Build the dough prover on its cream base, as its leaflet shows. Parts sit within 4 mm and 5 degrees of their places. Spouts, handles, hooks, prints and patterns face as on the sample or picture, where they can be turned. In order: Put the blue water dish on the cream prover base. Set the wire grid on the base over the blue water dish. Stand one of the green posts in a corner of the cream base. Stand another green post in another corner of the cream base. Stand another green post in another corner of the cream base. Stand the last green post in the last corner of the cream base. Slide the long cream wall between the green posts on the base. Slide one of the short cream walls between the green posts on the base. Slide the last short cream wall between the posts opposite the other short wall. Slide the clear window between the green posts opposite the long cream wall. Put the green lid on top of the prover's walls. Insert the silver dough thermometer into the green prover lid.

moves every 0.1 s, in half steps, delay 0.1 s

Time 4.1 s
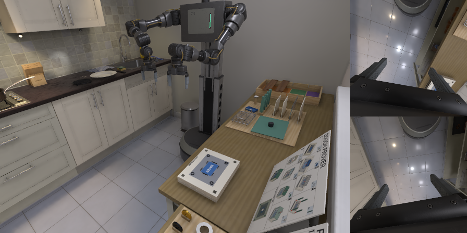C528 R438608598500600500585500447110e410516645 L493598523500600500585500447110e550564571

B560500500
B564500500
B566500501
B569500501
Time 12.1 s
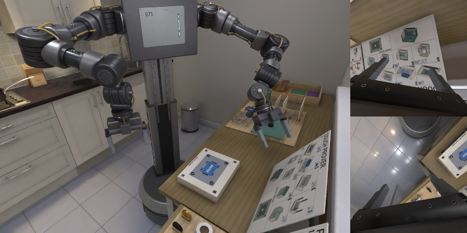C528 R448608392500600500595500531110e393516401 L598622412525584451595490531110e618537493

L560528654545496528500e549426549
L551518655545492528500e540438550
L542508646541486526500e531448548
L532502633536484522500e524456541
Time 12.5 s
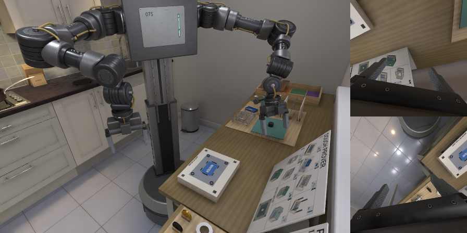C528 R448608392500600500595500531110e393516401 L609626442511597478594497534110e627525503

L524498617532484518500e518464534
L514494593526486516500e513470525
L508492567519490512500
L503494543512494507500
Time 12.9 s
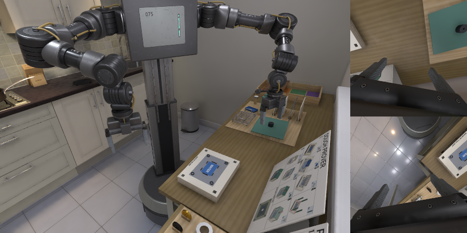C528 R448608392500600500595500531110e393516401 L613626462501600497590500543110e630519509

L501498522507496503500
hold
hold
hold
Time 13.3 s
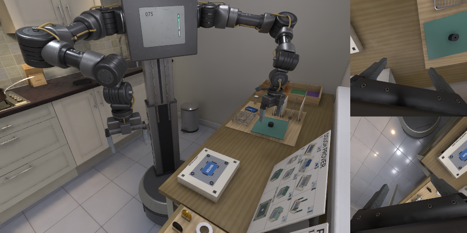C528 R448608392500600500595500531110e393516401 L613625465500600500589500545110e630519510

hold
B500500502
B500500513
B500500531
L503500503 B500500549
